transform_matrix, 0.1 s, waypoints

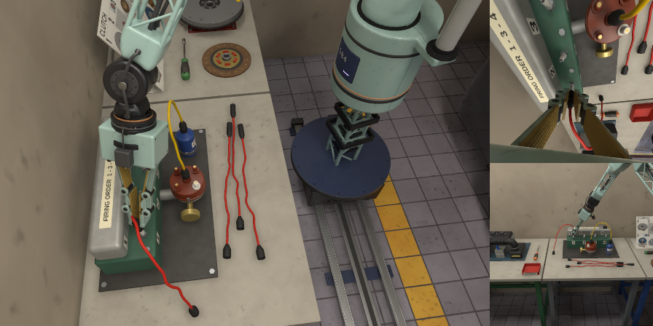R 917 386 182, 24 38 -89, -84 54 0, 13. Base. Camera 809 826 991, -19 -51 -84, -94 34 0
matrix: -0.483 -0.840 0.245 0.917 -0.752 0.542 0.376 0.386 -0.448 -0.003 -0.894 0.182; gripper: 0.013
base: 0.000 0.000 0.000

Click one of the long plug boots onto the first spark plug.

matrix: -0.479 -0.839 0.257 0.917 -0.754 0.544 0.370 0.387 -0.450 -0.016 -0.893 0.161; gripper: 0.000
base: 0.000 0.001 -0.001
